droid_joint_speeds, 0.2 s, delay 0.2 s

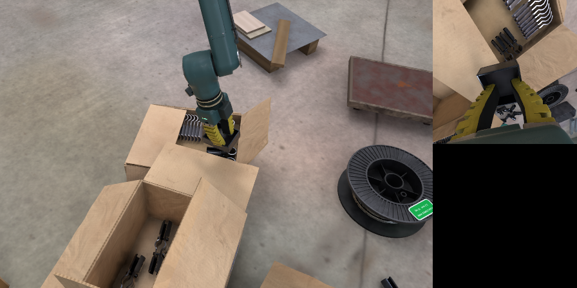R joints -76 -29 44 20 33 -26 -55, 33 149 288, -18 26 -95, -97 -23 12, 24. Torso joints 109. Base. Camera 539 551 1030, -49 -41 -77, -69 72 6

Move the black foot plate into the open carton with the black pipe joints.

[-0.04, -0.01, 0.01, -0.01, 0.01, 0.01, 0.03, 0.48, 0.000, 0.007, 0.000, 0.00]
